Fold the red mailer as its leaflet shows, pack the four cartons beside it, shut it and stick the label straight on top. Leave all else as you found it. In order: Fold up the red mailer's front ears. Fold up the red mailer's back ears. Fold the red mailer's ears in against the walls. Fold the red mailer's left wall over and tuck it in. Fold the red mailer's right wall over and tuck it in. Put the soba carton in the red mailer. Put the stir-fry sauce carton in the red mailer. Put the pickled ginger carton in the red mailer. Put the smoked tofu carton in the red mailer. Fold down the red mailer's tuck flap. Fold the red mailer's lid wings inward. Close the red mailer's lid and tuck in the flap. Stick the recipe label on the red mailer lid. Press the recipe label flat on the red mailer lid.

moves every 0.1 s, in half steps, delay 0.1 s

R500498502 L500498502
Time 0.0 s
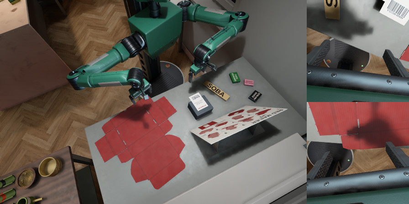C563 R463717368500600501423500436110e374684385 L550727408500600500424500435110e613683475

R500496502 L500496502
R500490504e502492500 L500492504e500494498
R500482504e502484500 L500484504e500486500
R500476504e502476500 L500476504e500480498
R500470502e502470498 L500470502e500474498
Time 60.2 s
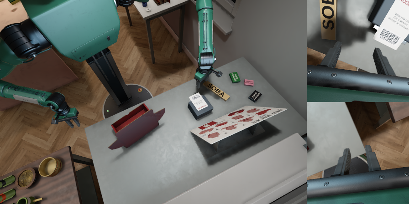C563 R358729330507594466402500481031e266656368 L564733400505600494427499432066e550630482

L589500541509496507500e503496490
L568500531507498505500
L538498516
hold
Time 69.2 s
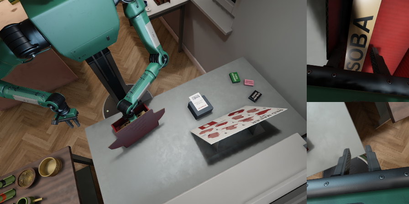C563 R357730329507594466402500481031e266656368 L442754346500600499559500419052e490698425

L504396502e516486478
L509396505e518484482
L537422524502500500500e533486505
L575458548504498498500e554488541
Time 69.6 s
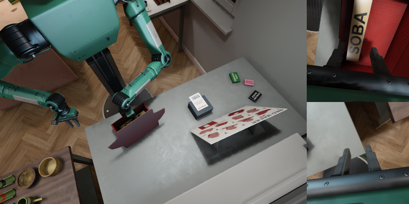C563 R357730329507594466402500481031e266656368 L445733348501600500559500419052e496695424

L603484566504496496521e571486565
L614492571504496496500e574480577
L614494569506496495500e571474579
L613494563506498495500e566468576
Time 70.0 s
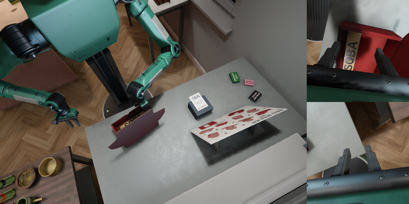C563 R357730329507594466402500481031e266656368 L469730362504600503561500421073e511691440

L617496558504498496500e564462576
L616500552504496496500e558458572
L619504546503496494500e551456565
L623508540503496494500e546456558
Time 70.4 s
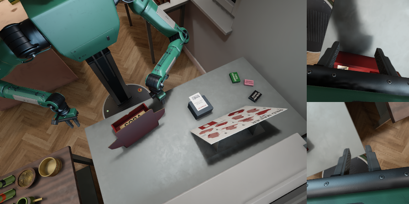C563 R357730329507594466402500481031e266656368 L495730374507600506563500422073e525682456

L624510533504496496500
L627512527506496495500
L625514523504498496500
L627516521504498496500e527464523
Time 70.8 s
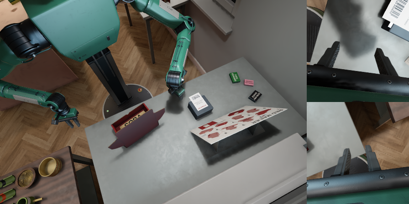C563 R357730329507594466402500481031e266656368 L522733380510599510565501424073e532673466

L629516521503496494500e524466516
L627516521503496494500e519472510
L627516521503498494500e517476504
L629514521504498496500
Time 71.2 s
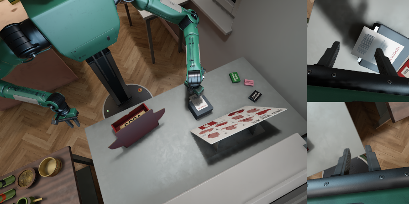C563 R357730329507594466402500481031e266656368 L551737384514598513567500426073e537667468

L625514521504496496500
L627514521503496494500
L627516521503498494500
L627514521503498494500
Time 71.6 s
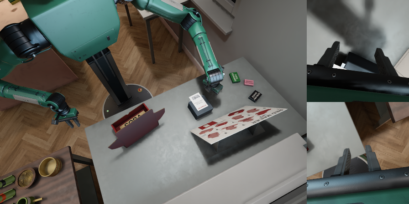C563 R357730329507594466402500481031e266656368 L579741389516597516569501427073e539664464

L613512518501498494500e510488459
L592510517502498496500
L559506510502498496500
L523502504
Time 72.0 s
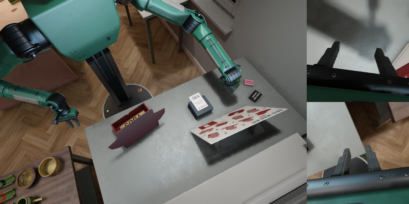C563 R358730329507594466402500481031e266656368 L600744392518597518570500429073e540662456

L502498500
hold
hold
hold
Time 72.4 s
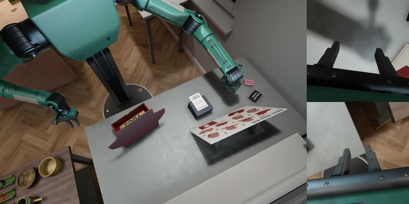C563 R357730330507594466402500481031e266656368 L601744392519596518570500429073e540662456

hold
L496498498
hold
hold
hold
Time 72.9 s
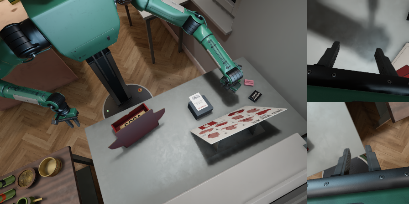C563 R357730329507594466402500481031e266656368 L600744392519596518570500429073e540663455

B503502500
B512508500
B523517501
B534525501
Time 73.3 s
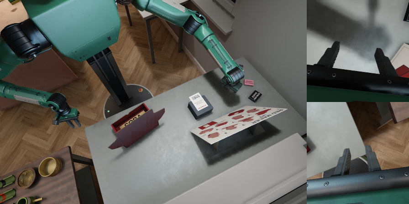C563 R362730328507594466402501481031e272656366 L605742390520596518570499429073e546663453

B542531502
B546533502
B547533502
B542530501
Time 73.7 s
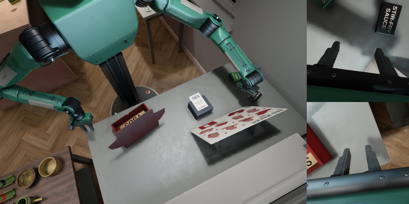C563 R387730319507594466402500481031e295656358 L630744384519597518570500429073e569663446

B535525501
B525518501
B512509501
hold
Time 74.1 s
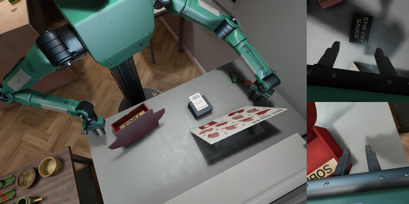C563 R401730315507594466402500480031e308656353 L643745380518597518571500429073e582662444

hold
hold
hold
hold
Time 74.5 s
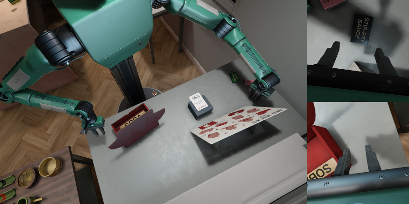C563 R400730315507594466402500480031e308656353 L642743380519596518571500429073e581663443

hold
hold
hold
hold
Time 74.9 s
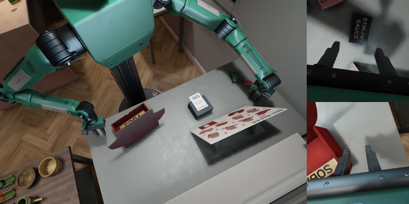C563 R400730315507594466402500480031e308656353 L642744380519596518571500429073e582663443

L502504504500500500497
L516530514
L529556525
L529562525
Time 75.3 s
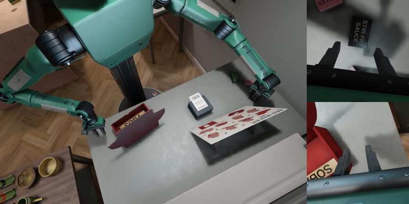C563 R400730315507594466402500480031e308656353 L646750383518597519571500429070e580664440

L522554520500502500497
L514546515
L507540511500500500497
L503524506
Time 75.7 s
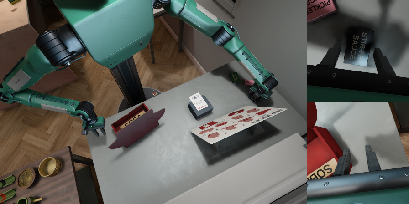C563 R400730315507594466402500480031e308656353 L650762386518597519570501429064e577668432

L500504502500500498497
hold
L498498502500500500497
hold
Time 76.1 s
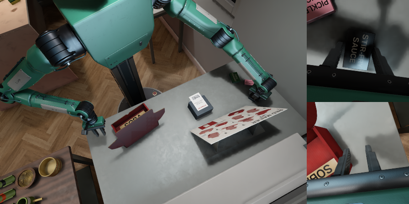C563 R400730315507594466402500480031e308656353 L650763387518597519570500429058e577668431

L498498500500500500497
hold
L498496502500500500497
hold
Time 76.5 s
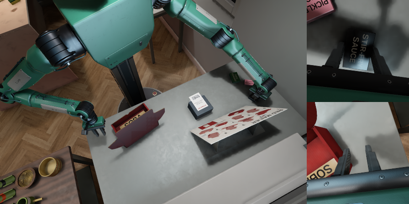C563 R400730315507594466402500480031e308656353 L650763386518597519570500429052e577668431

L500498502500500500497
hold
hold
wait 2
L498472502
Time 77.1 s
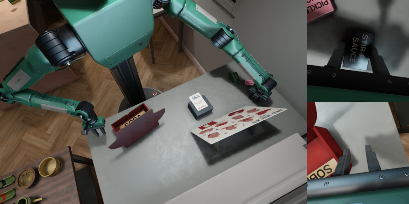C563 R400730315507594466402500480031e308656353 L650763386518597519570500429050e577668431

L494446501
L474434503498506498500
L444438504498514500500e515478589
L412452505500522500500e510478592
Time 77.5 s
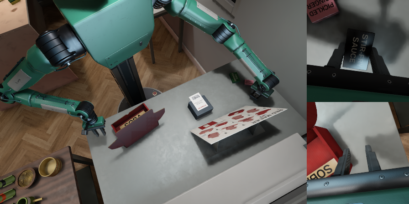C563 R400730315507594466402500480031e308656353 L646752387520597517568500427050e581664447

L388470504500526500500e501486584
L378480505500528502500e498488575
L376480503500530502500
L374480503500530502500
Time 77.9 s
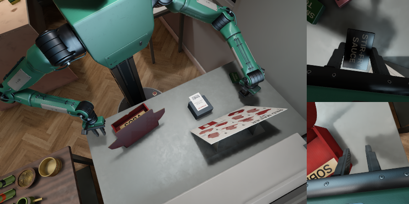C563 R400730315507594466402500480031e308656353 L622745387523596513552500414050e580661464

L376480505500530502500
L376480505500530500500
L376480503500530500500
L374480503500530502500e495498515
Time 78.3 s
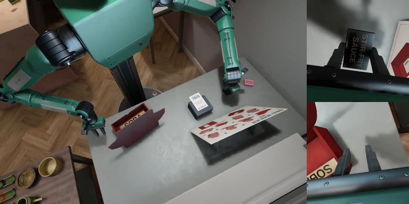C563 R400730315507594466402500480031e308656353 L595741388526596508531499405050e579659472

L376480503500528502500e497500508
L376480503500530500500
L376480503500530500500
L378480505500530500500
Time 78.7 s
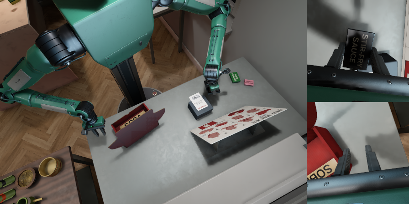C563 R400730315507594466402500480031e308656353 L568737388526596502508500400050e577661473

L378480505500530502500
L376480503500528502500
L376478503500528500500e478544466
L379480500500530500500
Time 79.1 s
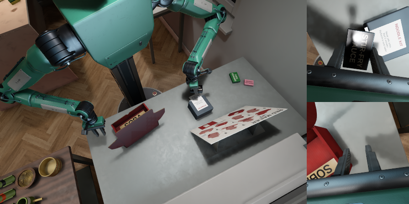C563 R400730315507594466402500480031e308656353 L541732388526597496486500401050e573670469

L379484496500530500500
L384488486502528500500
L389492473500530500500e454562426
L393498461500530500500e451556417
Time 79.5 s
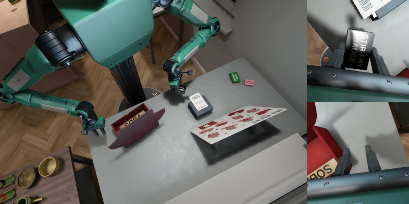C563 R400730315507594466402500480031e308656353 L515729386525596491464500407050e564683456

L400504450500530500500e447552411
L403510438500530502500e442546405
L408514427500530502500e442538402
L411516419500530500500e441528400
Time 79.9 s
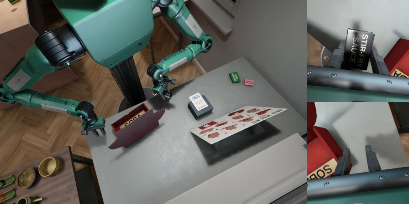C563 R400730315507594466402500480031e309656353 L493731373522597486444500417050e551693435

L413518415500530500500e439518400
L413518415498528502500e440510406
L417518416498528502500e441504412
L430516431500524502500e448500429
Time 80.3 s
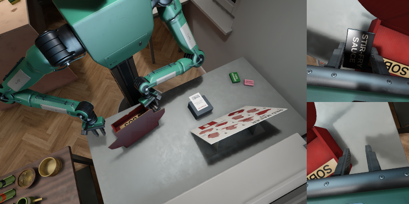C563 R400730315507594466402500480031e309656353 L474736354518597481427500432050e538696414

L446510447500518500500e460498446
L471504473498510500500
hold
hold
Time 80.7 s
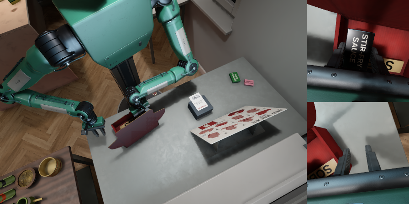C563 R400730315507594466402500480031e309656353 L464738344516597479419501441050e532696407

hold
L500500502
hold
L502520496
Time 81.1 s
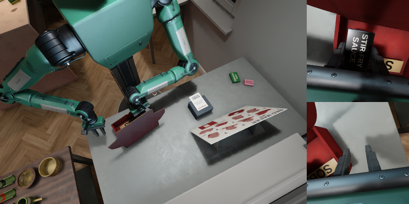C563 R400730315507594466402500480031e309656353 L464738344516597479419500441050e532696407

L505558487
L507580485e493506507
L503582492e493506507
L502570498
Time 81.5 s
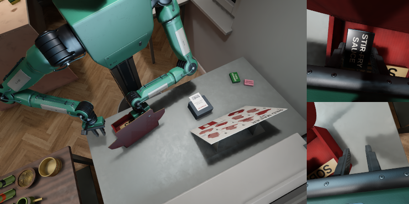C563 R400730315507594466402500480031e308656353 L465751341516597479420500441050e530697408

L500552502
L500532502
hold
hold
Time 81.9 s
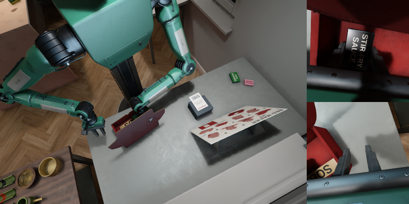C563 R400730315507594466402500480031e308656353 L465762341516597479420500441050e529699410

hold
hold
L502498504
L505498506
hold
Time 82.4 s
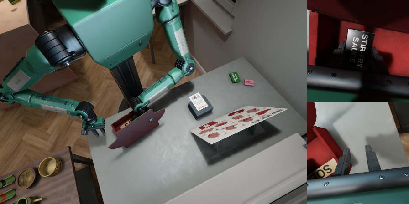C563 R400730315507594466402500480031e309656353 L465762341516597479420500441050e529699410

hold
hold
L500498502500500500508
hold
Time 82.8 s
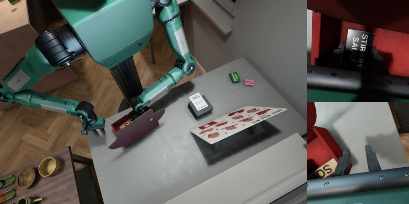C563 R400730315507594466402500480031e309656353 L466762341516597479419500441056e529699410

hold
hold
L498486504
L495460509
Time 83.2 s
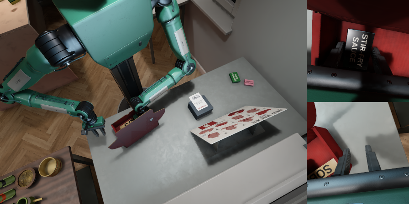C563 R400730315507594466402500480031e309656353 L465761342516597479419500441058e529698410

L493434513e511492491
L491414515e512490485
L492402517e509490485
L494400519e505492485
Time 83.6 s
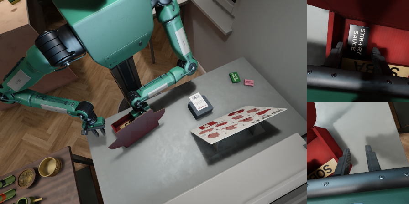C563 R400730315507594466402500480031e309656353 L464743344515597479419500441058e532697408

L517418528500498500500e518492500
L561454542500492500500e550492533
L596482552500488500500e575488563
L611496559500486500500e582480578
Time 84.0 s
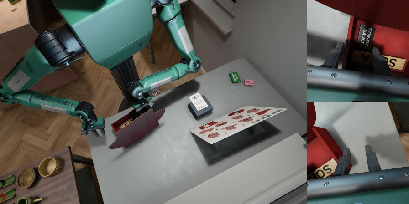C563 R400730315507594466402500480031e309657353 L475731352516597480422500437058e542695415

L613498561500486500509e583472586
L613498559500486500500e580466590
L612498557500486498500e576458593
L610498557500486498500e572450593
